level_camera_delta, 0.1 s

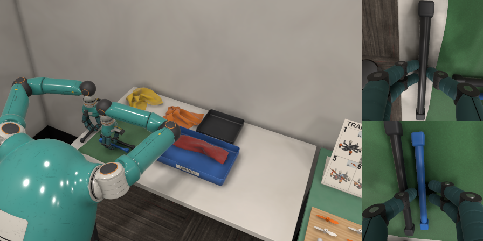R -267 1141 1194, 6 99 10, -44 12 -89, 17, tips 0 -17 146, 12 17 147, -12 16 147. L -379 1141 1302, 0 100 0, 91 0 -42, 8, tips 0 13 145, 12 -12 147, -12 -12 146. Base. Camera 1163, 3 64 77, 100 -5 0

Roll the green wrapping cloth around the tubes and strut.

R500492499500500500499t500501500i500500500m500500500 L499486500500500499492t500485494i500512495m500512495 B500500500
